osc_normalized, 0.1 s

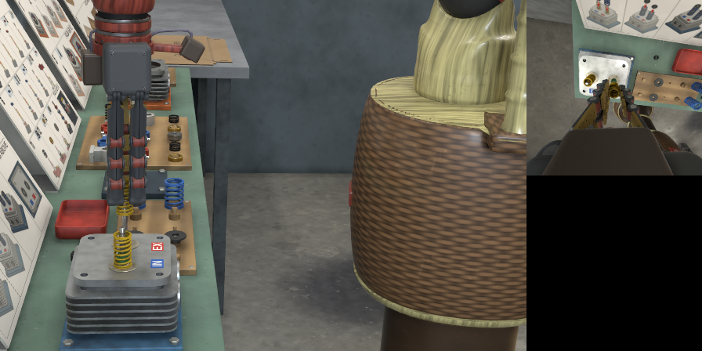R 481 457 165, 0 0 -100, 39 -92 0, 19. Camera 225 1397 534, 9 -94 -34, -99 -11 5

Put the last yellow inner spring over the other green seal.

[-0.002, 0.005, -0.041, 0.000, 0.000, 0.000, 0.76]
